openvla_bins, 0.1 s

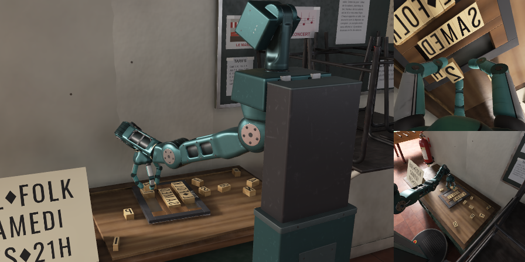R -184 209 1668, 14 96 22, -65 26 -72, 49, tips 0 -35 152, 25 15 151, -30 17 153. Base. Camera 765, 1 -96 -28

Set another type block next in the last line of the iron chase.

128 132 130 128 128 128 60 128 128 128 128 128 128 128 128 128 128 128 128
